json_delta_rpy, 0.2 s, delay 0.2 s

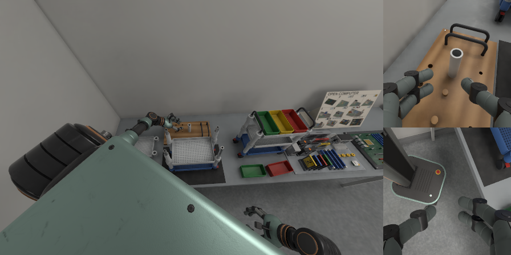R 230 -168 216, -1 42 -91, 94 32 14, 30, tips 0 -24 145, 12 23 146, -12 23 147. L 530 414 117, 63 -44 -64, -57 -82 0, 38, tips 0 28 145, 12 -27 147, -12 -27 147. Base. Head 33 55. Camera 110 41 878, 48 31 -82, 55 -84 0

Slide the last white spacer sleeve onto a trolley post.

{"right": {"position": {"x": -0.3, "y": 0.2, "z": 0.1}, "grip": 0.24}, "base": {"forward": -0.6, "left": 1.4, "turn_left": -0.5}}
